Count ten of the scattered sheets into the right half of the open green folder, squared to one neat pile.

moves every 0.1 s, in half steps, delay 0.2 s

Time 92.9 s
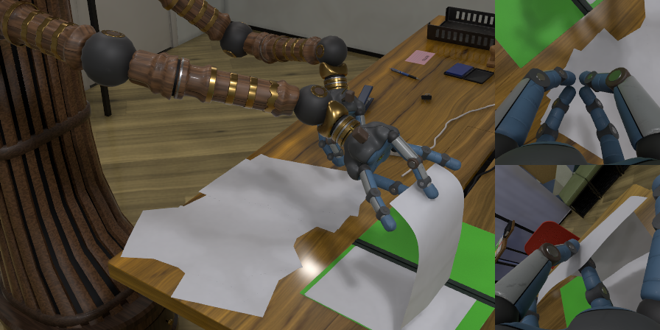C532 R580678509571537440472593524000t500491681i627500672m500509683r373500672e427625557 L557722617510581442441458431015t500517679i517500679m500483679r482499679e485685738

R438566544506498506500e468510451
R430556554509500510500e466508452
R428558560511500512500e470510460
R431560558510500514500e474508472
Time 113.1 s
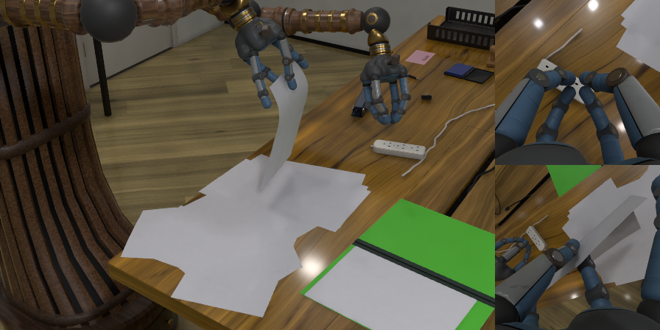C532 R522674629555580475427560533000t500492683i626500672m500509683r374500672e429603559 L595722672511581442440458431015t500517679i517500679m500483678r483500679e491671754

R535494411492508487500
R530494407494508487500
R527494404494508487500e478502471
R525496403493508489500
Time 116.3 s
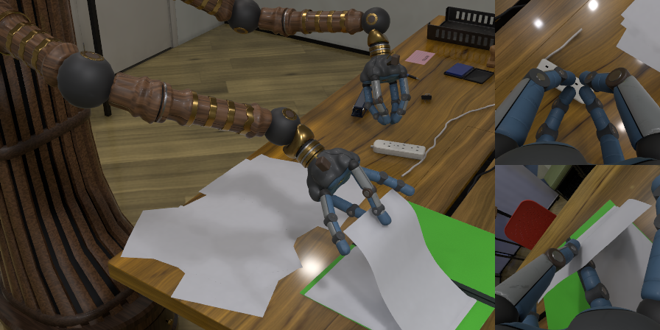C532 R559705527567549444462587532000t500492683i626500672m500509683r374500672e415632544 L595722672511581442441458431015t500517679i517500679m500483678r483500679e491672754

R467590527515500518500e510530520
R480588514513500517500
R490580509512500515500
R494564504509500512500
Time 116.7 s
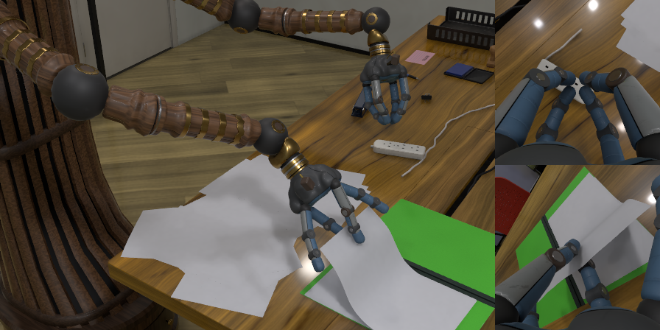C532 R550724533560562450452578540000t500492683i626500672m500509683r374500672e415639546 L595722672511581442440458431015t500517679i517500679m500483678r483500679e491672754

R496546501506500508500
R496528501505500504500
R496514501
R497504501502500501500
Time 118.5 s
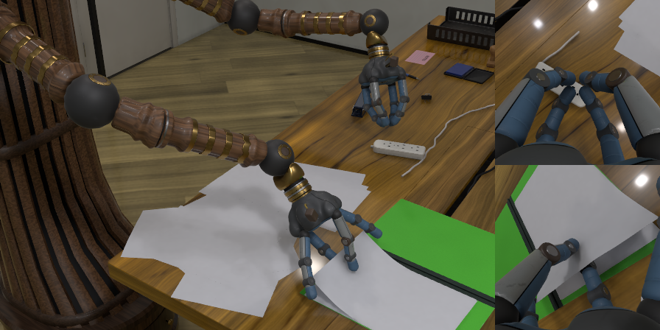C532 R549739534554571455446571545001t500489681i632500668m500509682r367500668e417644551 L593723669511581442440459431015t500517679i517500679m500483678r483500679e490673753

R469490523499500502500i505500496 L471506460
R458486534499498504500 L470506460
R452474540496498511500m500500499 L468508459
R451462544496498518500e509462493 L471506460
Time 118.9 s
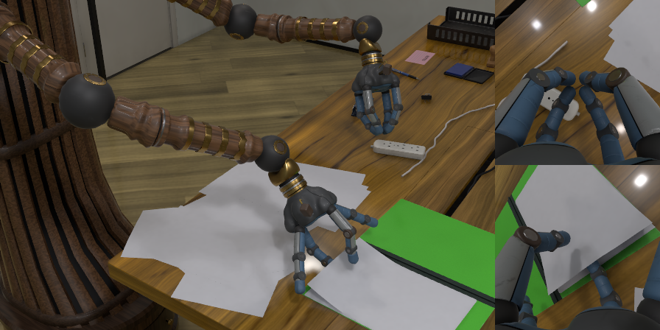C532 R545737538554571455445571545036t500472679i646500658m500528680r354500658e414642546 L587725660511581442441459431015t500517679i517500679m500483678r483500679e487678751

R454462554495498520500e516458502 L471506460500502500500
R455474561495500521500 L471508462
R455484567495500520500 L469508462e499510485
R457486570496500518500 L470508460e499508485
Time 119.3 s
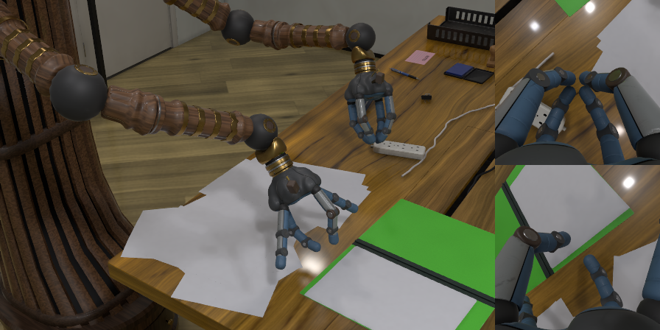C532 R535731547548574453438566542036t500472679i646500658m500528679r354500658e414635543 L581727652511581442440459431015t500517679i517500679m500483678r483500679e486680749

R458490570497498516500 L470508460e500508483
R458492570497498516500 L470510460
R458494570497500516500 L471514462
R460494571495500515500 L473516463500500500500
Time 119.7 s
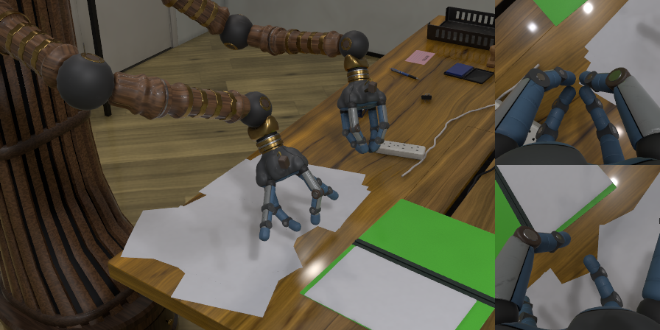C532 R525729564538579451429558539036t500472679i646500658m500528679r354500658e418631547 L574729642510581442440459431015t500517679i517500679m500483678r483500679e484684746

R458498570495500515500e529498538 L474522465
R460504571497500516500e529500540 L476528471
R464516561497500514500 L483534481
R470528549499500510500 L489538490
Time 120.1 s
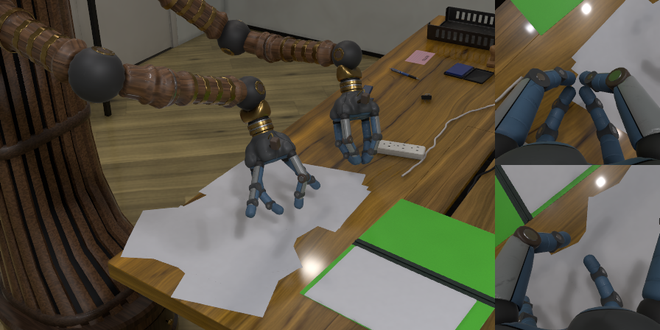C532 R516728579529580448422552536036t500472679i646500658m500528679r354500658e424630554 L569734634510581442440458431015t500517679i517500679m500483678r483500679e482687743

R482534528498500506500 L493536495
R492534510 L497526497e503500492
R497526503 L498518499
R498516499 L497508501
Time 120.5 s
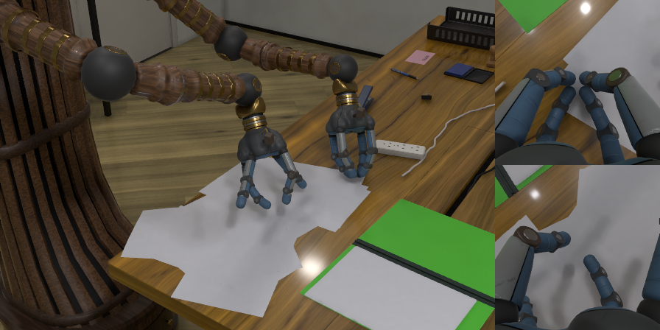C532 R511735588524581447419547535036t500472679i646500658m500528679r354500658e426635559 L567743632510581442440458432015t500517679i517500679m500483678r483500679e480689741

L497502501m499499501
Lr498498501
Rr500501500
Lm498498502
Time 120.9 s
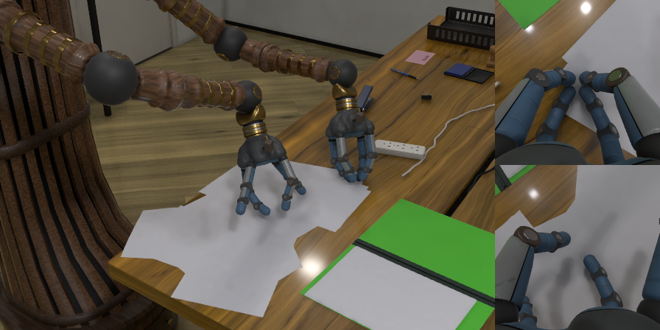C532 R511738588524581447419547535036t500472679i646500658m500528679r354499658e426636559 L567744632510581442440458431013t500517679i517500679m501484678r484502678e480690741

Lm498497502r497497502
Rr500501499 Lm497497502
R498500499 Lm497496502
Lr496496502
R498500499 Lm497496502
Rr500501500 Lm497495502
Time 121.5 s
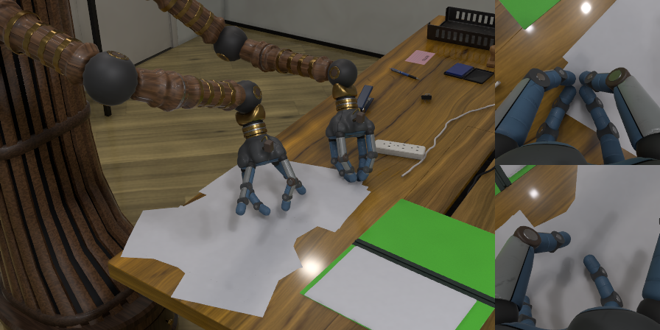C532 R511738588524581447419547536036t500472679i646500658m500528679r354500657e426637559 L567744632510581442440458431013t500517679i517500679m501484678r484501678e480690741

Rr500501501 Lr496496502
Lr495495502
R489500500t500494500m500505500 Lm496495502
R474502502t500493500m500507500r501502501
R453502502 Lm496495503
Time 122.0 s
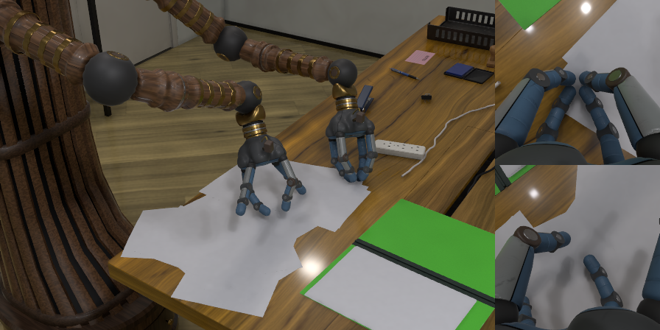C532 R511738588524581447419547536036t500472679i646500658m500528679r354500657e426637559 L567744632510581442440458432014t500517679i517500679m501484678r484501678e480690741

R435502505e485494476
R424500505e482496473 Lr495495502
R422500505r502502501e478500471 Lm496494503
R422500505 Lr495495503
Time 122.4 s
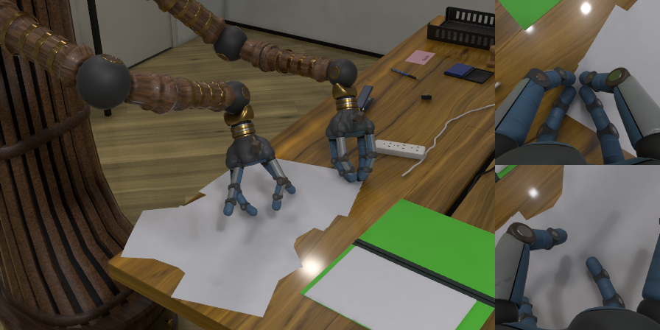C532 R502739589525582448420548536049t500465679i646500658m500534679r353500657e423636555 L567744632510581442440458432014t500517679i517500679m500484679r483501678e480690741

R421500506r502502501
R422500505
R420500504
R428500505r501501501 Lm496494502
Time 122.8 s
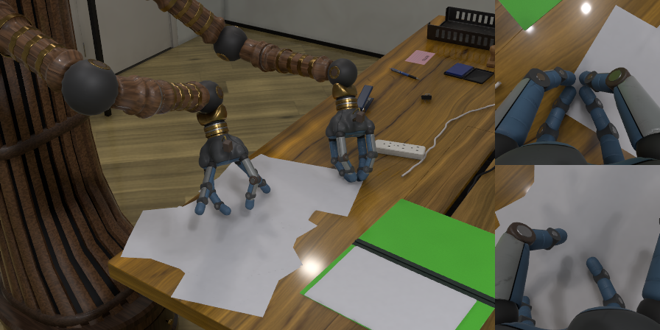C532 R483738591525581448420548536050t500465679i646500658m500535679r354500657e416637546 L567744632510581442440458432014t500517679i517500679m500483679r483500679e480690741

R446500502 Lr494495502
R464494511499498502500 L499502502m496494502
R479480524501498496500r501501502 L501494504
R482468547503498491500r500500501 L505484510
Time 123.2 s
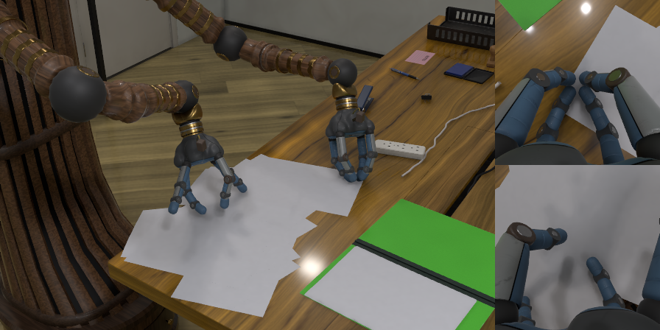C532 R470738592525581448420548536050t500465679i646500658m500535679r354501657e413638543 L567744632510581442440458432015t500517679i517500679m500483679r483500679e480689741

R479468573508498488500r500499500e517502519 L507474515r496497502
R473478590511498487500r500499500 L507466515m501500500r500501500
R471490596511498487500r499499499 L507464515m503504499r504504499
R472498598513498488500r496499496 L506466513m503505498r504504498
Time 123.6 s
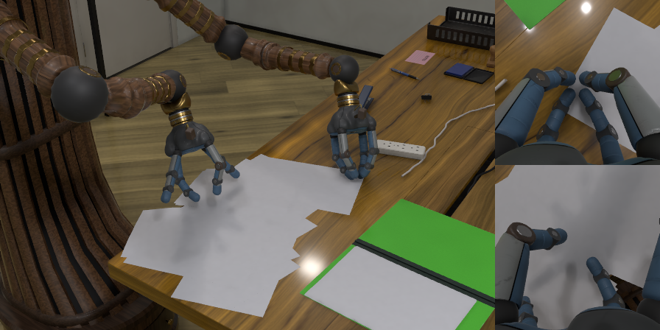C532 R466732605532582452423552537050t500465679i646500658m500535679r356501659e416639547 L569740634510581442440459431020t500517679i517500679m496478681r478495681e481688743

R472502598512498489500r496500497 L506468513
R469506595512498489500r497500497 L506466513m501502499r502501499
R465512594513496488500r498500498 L508464513e516480508
R460524585509496486500 L507466511e517478506
